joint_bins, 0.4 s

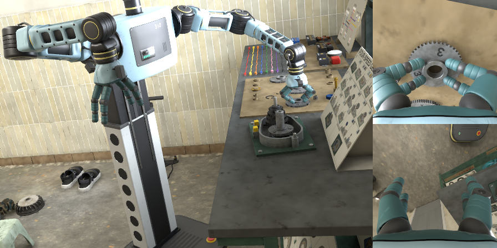R joints 7 108 2 106 -70 94 106, 388 -438 314, 0 0 -100, 0 100 0, 112, tips 19 -66 131, 19 66 131, -19 66 131, -19 -66 131. L joints 60 66 -84 79 -98 67 -129, 469 435 10, 0 0 -100, -80 -60 0, 32, tips 19 24 109, 19 -24 109, -19 -24 109, -19 24 109. Torso joints 778. Base. Camera 1253 -1115 677, -63 68 -37, 77 62 -16

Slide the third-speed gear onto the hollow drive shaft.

128 128 128 128 128 128 128 255 128 128 128 128 128 128 128 128 128 128 128 128 128 128 128 128 128 128 128 49 128 125 127 128 134 127 128 132 127 128 127 127 128 128 128 128
